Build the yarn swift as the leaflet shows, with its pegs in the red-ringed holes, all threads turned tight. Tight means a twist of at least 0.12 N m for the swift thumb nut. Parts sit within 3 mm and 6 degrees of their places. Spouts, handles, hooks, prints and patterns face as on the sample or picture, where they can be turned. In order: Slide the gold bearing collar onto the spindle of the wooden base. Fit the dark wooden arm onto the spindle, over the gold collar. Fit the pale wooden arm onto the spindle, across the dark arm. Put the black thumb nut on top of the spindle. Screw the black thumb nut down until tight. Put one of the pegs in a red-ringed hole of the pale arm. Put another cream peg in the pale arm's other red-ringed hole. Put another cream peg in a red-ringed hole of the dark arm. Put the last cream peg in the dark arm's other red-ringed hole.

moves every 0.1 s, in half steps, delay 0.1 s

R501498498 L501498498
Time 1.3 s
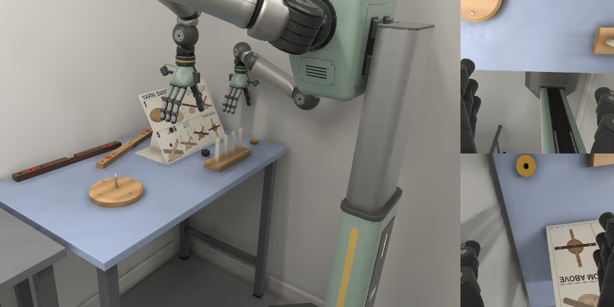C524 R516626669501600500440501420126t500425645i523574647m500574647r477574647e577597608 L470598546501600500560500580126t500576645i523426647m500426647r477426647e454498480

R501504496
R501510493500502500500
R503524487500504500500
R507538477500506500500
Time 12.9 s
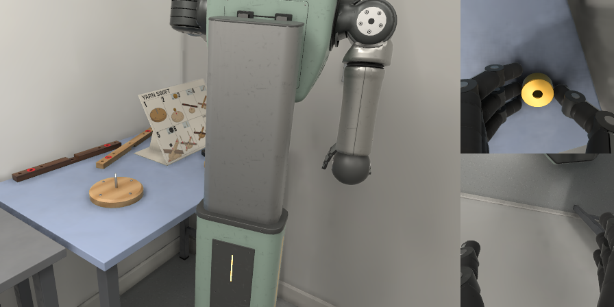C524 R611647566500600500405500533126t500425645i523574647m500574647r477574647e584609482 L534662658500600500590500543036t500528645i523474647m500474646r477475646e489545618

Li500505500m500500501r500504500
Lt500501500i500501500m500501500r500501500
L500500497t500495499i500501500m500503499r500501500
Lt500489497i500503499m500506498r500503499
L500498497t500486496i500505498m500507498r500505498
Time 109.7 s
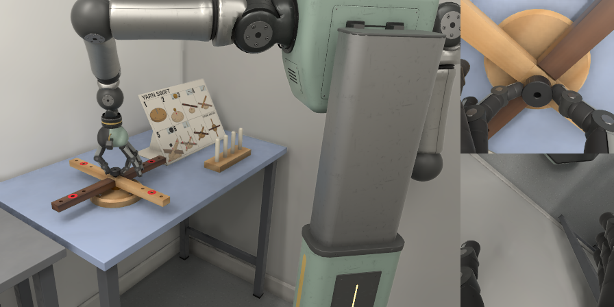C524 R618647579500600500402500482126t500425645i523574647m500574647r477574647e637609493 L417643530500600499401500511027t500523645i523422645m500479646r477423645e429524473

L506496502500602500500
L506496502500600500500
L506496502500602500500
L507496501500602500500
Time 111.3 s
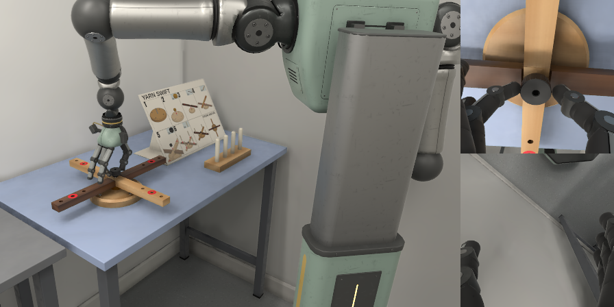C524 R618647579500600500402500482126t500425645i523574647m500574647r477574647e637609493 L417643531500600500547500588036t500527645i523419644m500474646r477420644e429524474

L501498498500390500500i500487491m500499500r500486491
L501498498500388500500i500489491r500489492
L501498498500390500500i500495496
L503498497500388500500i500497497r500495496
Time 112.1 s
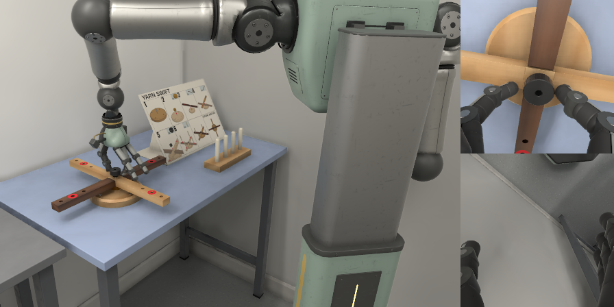C524 R618647579500600500402500482126t500425645i523574647m500574647r477574647e637609493 L417643531500600500404500528041t500530645i523400631m500471646r477397629e429525474

L503498500500392500500
L503498500502390501500
L503498497502388501500
L503498497500392500500
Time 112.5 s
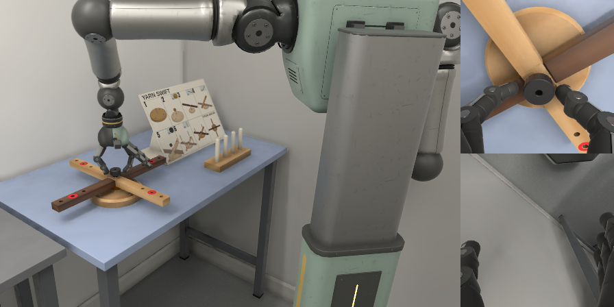C524 R618647579500600500402500482126t500425645i523574647m500574647r477574647e637609493 L417643531500600500410500457041t500530645i523397629m500471646r477397629e429525474

L503496497500392500500
L501496498500390500500
L501498498501392498500
L503498500503392500500
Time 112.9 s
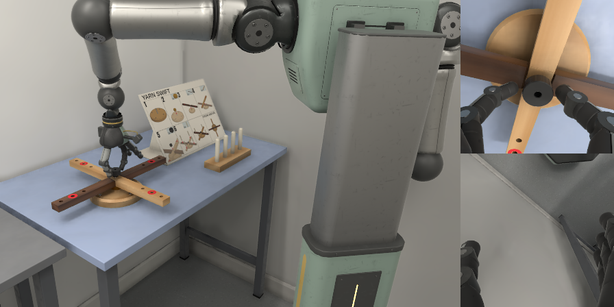C524 R618647579500600500402500482126t500425645i523574647m500574647r477574647e637609493 L417643530500600499471499404041t500530645i523397629m500471646r477397629e429525474

L503498497500388500500
L503498497500390500500
L503498500500390500500t500499500m500501500
L503498500500390500500t500495500m500504500
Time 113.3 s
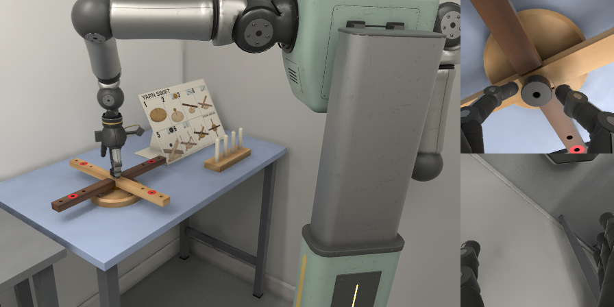C524 R618647579500600500402500482126t500425645i523574647m500574647r477574647e637609493 L417643531500600500559500420041t500530645i523397629m500471646r477397629e429525474

L503496500500400500500m500508500
L501496498502436501500m500504500
L501498498502478501500t500496500m500504500
Lt500496500m500498500
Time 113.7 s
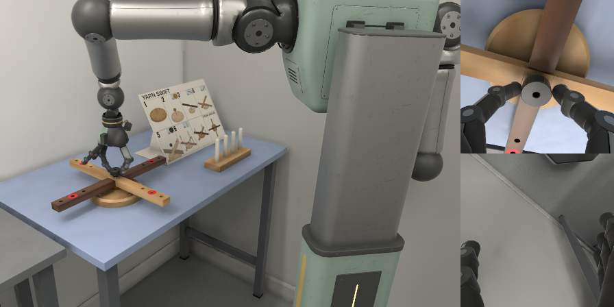C524 R618647579500600500402500482126t500425645i523574647m500574647r477574647e637609493 L417643531500600500594500465032t500526645i523397629m500476646r477397629e429525474

Lt500501500m500501500
L503498497500508500500t500495499i500502502m500510498r500502502
L503498497500546500500t500489496i500505504m500519494r500505505
L503498497500588500500t500484495i500506505m500525491r500506505
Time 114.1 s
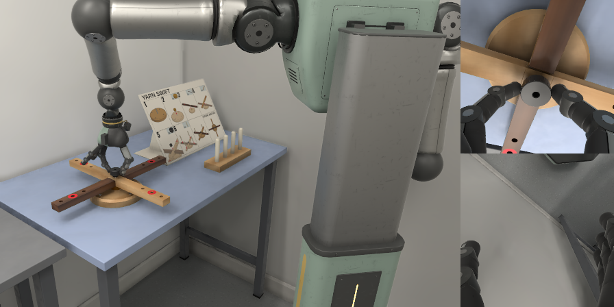C524 R618647579500600500402500482126t500425645i523574647m500574647r477574647e637609493 L417643531500600500592500460030t500524645i523398630m500477646r477398630e429524474

L504498498500606500500i500506505m500523491r500507505
L504496498500608500500t500484495i500506505m500524491r500506505
L503496500500608500500i500506505r500507505
L503496500499608502500t500485495i500507505r500507504
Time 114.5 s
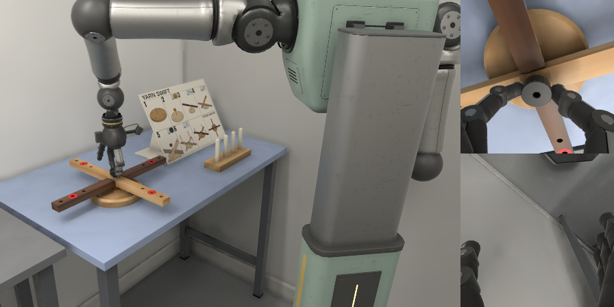C524 R618647579500600501402500482126t500425645i523574647m500574647r477574647e637609493 L417643530500600500537500407027t500523644i523405636m500478646r477405636e429524474

L503496500499610502500r500507504
L503496500500612500500r500507504
L503496500500610500500i500503502m500523491r500507504
L503496500500608500500r500507504
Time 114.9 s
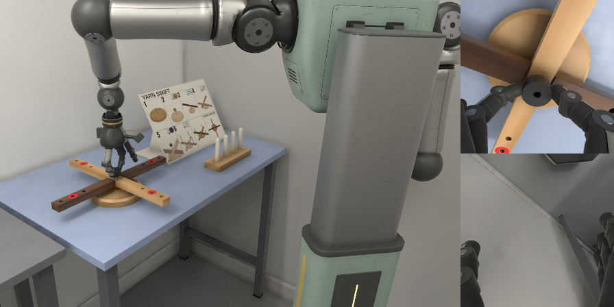C524 R618647579500600500402500482126t500425645i523574647m500574647r477574647e637609493 L417643530500600500456500410027t500523645i523411640m500478646r477414641e429524474

L503496500500610500500
L504496501500610500500r500504502
L504496501500610500500
L504496501500612500500
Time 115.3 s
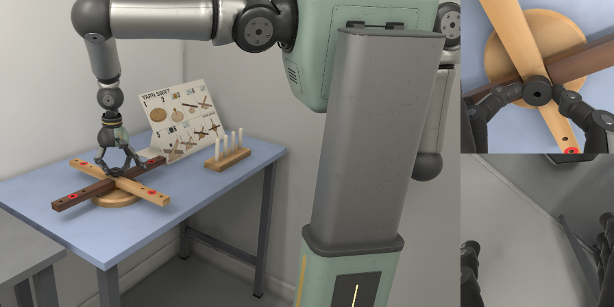C524 R618647579500600500402500482126t500425645i523574647m500574647r477574647e637609493 L417643530500600499407500462027t500523645i523413641m500478646r477420644e429524474

L504496501500612500500
L504496501500610500500
L506496502500610500500
L506496502501610498500
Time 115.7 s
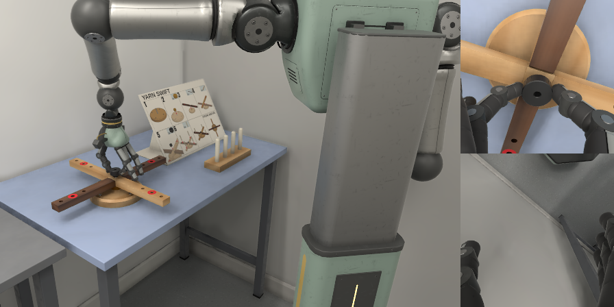C524 R618647579500600500402500482126t500425645i523574647m500574647r477574647e637609493 L417643530500600499415500552027t500523645i523413641m500478646r477421645e429525474

L507496501501610498500
L507496501502610501500
L507496501502610501500
L507496501500610500500t500488496m500517494r500501500
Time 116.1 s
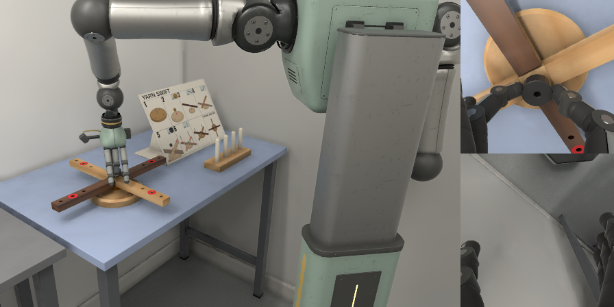C524 R618647579500600500402501482126t500425645i523574647m500574647r477574647e637609493 L416643530499600500481500598027t500523645i523413641m500478646r477421645e429524474

L506496500500612500500t500496499m500506499
L507496498500610500500t500501500m500501500r500499500
L507496498500610500500m500500499r500499500
L504498498500596500500t500502500m500500499
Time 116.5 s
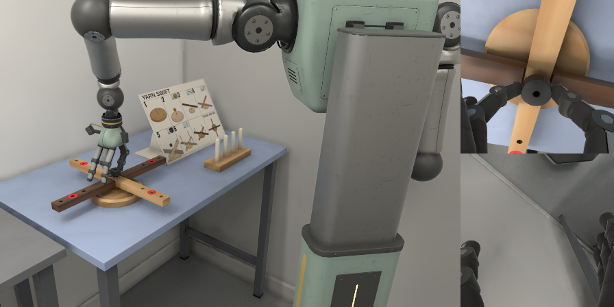C524 R618647579500600500402500482126t500425645i523574647m500574647r477574647e637609493 L417643531500600500560500580030t500524645i523413641m500476647r477421645e429524474

L501498498500518500500
L501498498500434500500t500504500m500499500
L503498500500398500500t500505500i500495496m500497500r500492496
L503498500500392500500i500492494m500496500r500487492
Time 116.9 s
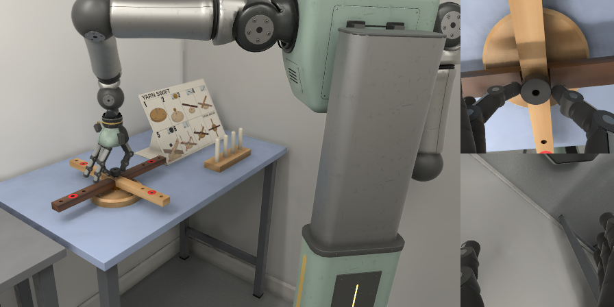C524 R618647579500600500402500482126t500425645i523574647m500574647r477574647e637609493 L417643531500600500556500583034t500526645i523413641m500474646r477421645e429524474

L503496497500390500500i500491494r500486492
L503496497500390500500i500489492m500499500r500487491
L501498498500390500500i500491493r500489491
L501498498500390500500r500495495
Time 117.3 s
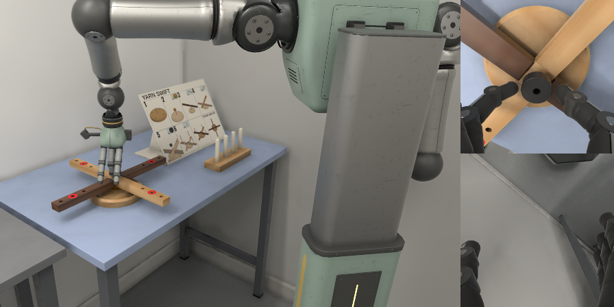C524 R619647579500600500402500482126t500425645i523574647m500574647r477574647e637609493 L417643531500600500487500599041t500530645i523404635m500471646r477405636e429524474

L501498498500390500500i500497497
L503498497500390500500r500496496
L503498497502388501500i500499499
L503496500502390501500i500497497r500495496
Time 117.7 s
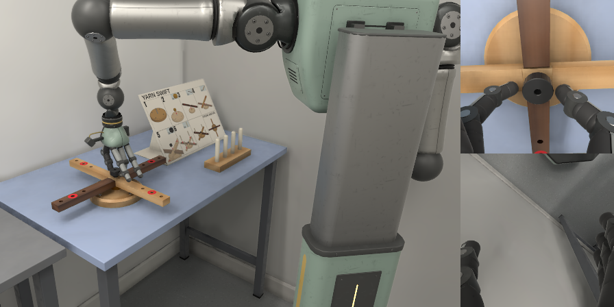C524 R618647579500600500402500482126t500425645i523574647m500574647r477574647e637609493 L417643531500600500412500548041t500530645i523400632m500471646r477404635e429524474

L501498498500392500500
L501498498500390500500
L503498497500392500500r500496496
L504498498501390498500r500497497
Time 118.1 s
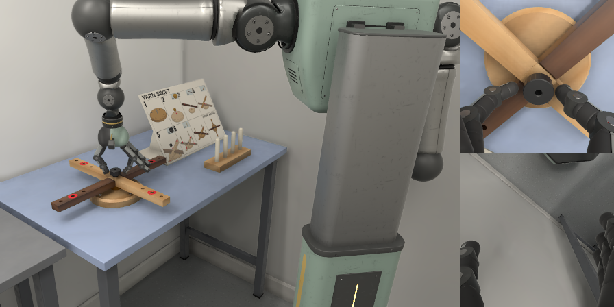C524 R618647579500600500402500482126t500425645i523574647m500574647r477574647e637609493 L417643531500600500405500468041t500530645i523400631m500471646r477400632e429524474

L503498500501390498500
L501496498500390500500
L503496497500390500500r500497498
L503498497500392500500
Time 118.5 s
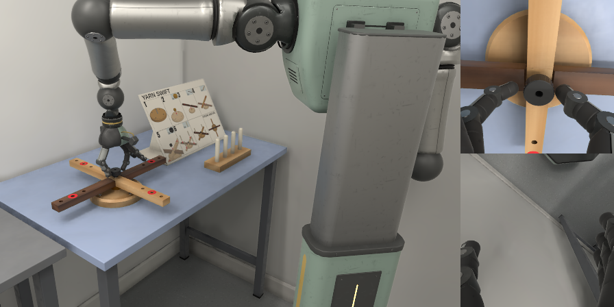C524 R618647579500600500402500482126t500425645i523574647m500574647r477574647e637609493 L417643531500600500461500408041t500530645i523400631m500471646r477401632e429524474

L501498498500392500500r500497497
L501498498500392500500
L503498500502392501500
L504498498502390501500t500498500i500498498m500501500
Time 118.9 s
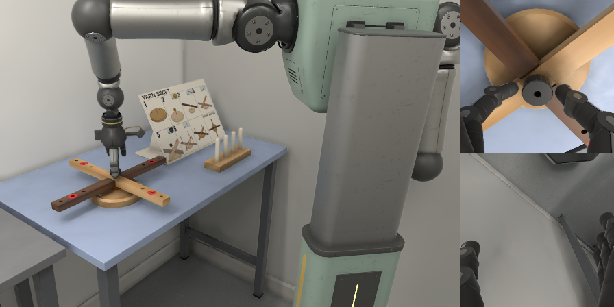C524 R618647579500600500402500482126t500425645i523574647m500574647r477574647e637609493 L417643531500600500540499408041t500530645i523400631m500471646r477398629e429524474

L503496497500390500500t500495500m500505500
L501496498500398500500
L503498500500434500500t500495500i500497497m500505500
Lt500495500m500505500
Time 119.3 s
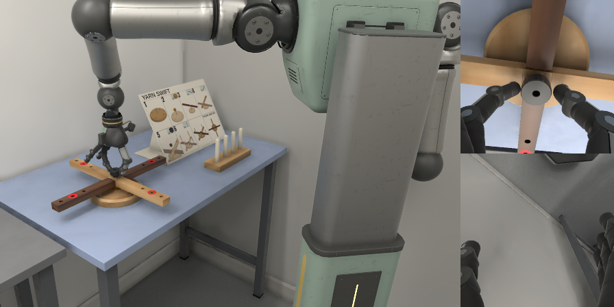C524 R618647579500600500402500482126t500425645i523574647m500574647r477574647e637609493 L417643531500600499593500462033t500526645i523401632m500475646r477397629e429524474

Lt500499500m500501500
Lt500495498i500498498m500510497r500502502
L503498497500508500500t500489496i500501501m500519493r500506505
L503498497500546500500t500485494i500504503m500524490
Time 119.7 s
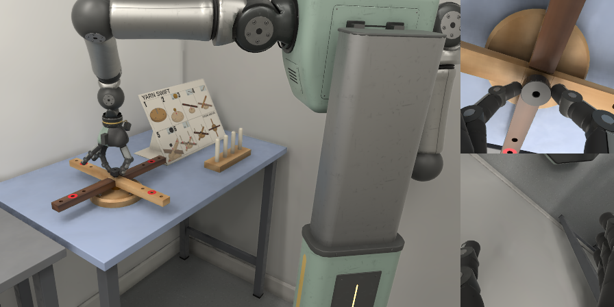C524 R618647579500600500402500482126t500425645i523574647m500574647r477574647e637609493 L417643531500600499594500466030t500524645i523401632m500476647r477398629e429524474

L503498497500586500500t500486495i500506504m500523491r500506505
L504496498500606500500t500485495i500506505m500524491r500506505
L503496500500610500500i500507504r500507505
L503496500500612500500i500507504r500507505
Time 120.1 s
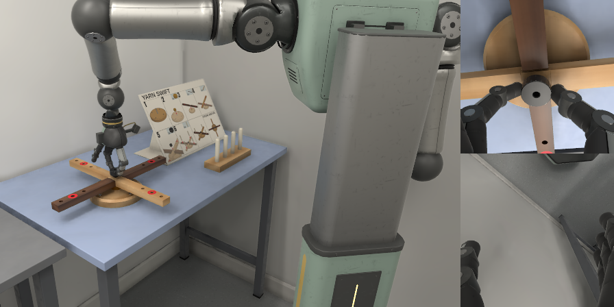C524 R618647579500600500402500482126t500425645i523574647m500574647r477574647e637609493 L417643530500600499555499416027t500523644i523407637m500478646r477405636e429524474

L503496500500610500500i500507504r500507504
L503496500500610500500i500507504r500507504
L503496500500608500500i500507504m500523492r500507504
L503496500500610500500i500506503r500507504
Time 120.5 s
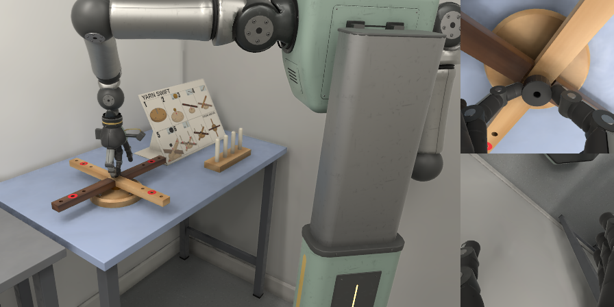C524 R618647579500600500402500482126t500425645i523574647m500574647r477574647e637609493 L417643530500600499485499401027t500523644i523415642m500478646r477413641e429524474

L503496500500610500500
L503496500500610500500
L504496501500610500500i500502501
L504496501500610500500
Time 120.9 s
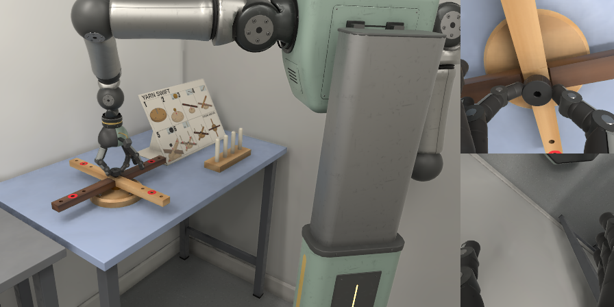C524 R618647579500600500402500482126t500425645i523574647m500574647r477574647e637609493 L417643530500600499412500453027t500524645i523421644m500478646r477419644e429524474

L504496501500610500500
L504496501500610500500
L504496501500610500500
L506496502501610498500
